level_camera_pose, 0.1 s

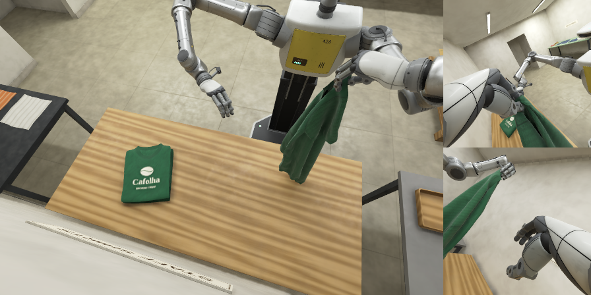R -23 720 529, 36 67 -65, 32 -74 -59, 59, tips 12 14 134, 25 89 136, 7 88 135, -12 89 131. L 298 458 424, -23 91 33, 80 37 -48, 0, tips 17 -44 134, 27 -54 136, 6 -54 136, -11 -51 132. Base. Camera 1220, -5 89 46, 100 6 0
R494680382536567435532426441059t500500500i500500500m500500500r500500500 L575614356477591533580537452000t500500500i500500500m500500500r500500500 B500500500

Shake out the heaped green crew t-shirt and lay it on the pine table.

L574614357477595521578531446000t506458476i490525487m498514492r500499500
